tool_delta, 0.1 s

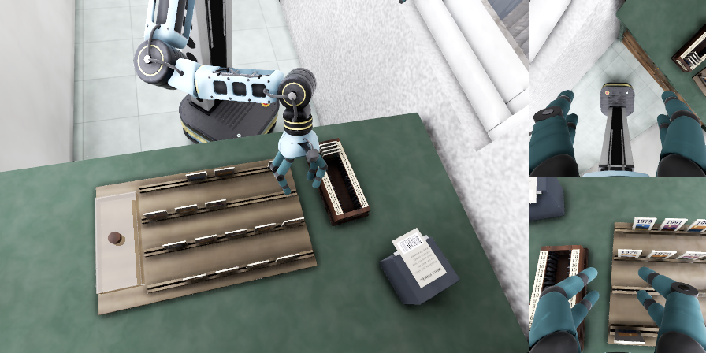R 143 653 269, 15 82 -55, -96 0 -26, 53, tips 19 -35 131, 19 35 131, -19 35 132, -19 -35 131. L 362 423 679, 0 100 0, -54 0 -84, 112, tips 19 66 131, 19 -66 131, -19 -66 131, -19 66 131. Base. Camera 759, 9 92 39, 100 -10 0

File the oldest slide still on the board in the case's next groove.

R524561516498500501501t500500500i500500500m500500500r500500500 L500500500500500500500 B500500500
